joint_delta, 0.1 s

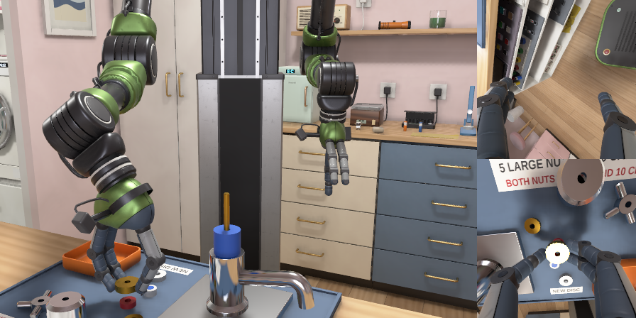R joints -2 27 55 39 -68 104, 649 -141 49, 0 0 -100, -39 -92 0, 27, tips 0 -22 145, 12 22 147, -12 21 147. L joints 0 -39 129 0 -104 0, 254 220 84, 44 0 -90, -90 0 -44, 126, tips 0 75 145, 12 -74 147, -12 -74 147. Torso joints 779. Base. Camera 1268 41 375, -97 -3 -22, -3 100 0

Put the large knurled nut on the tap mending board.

R500509453510531472485t500508498i500494498m500493498
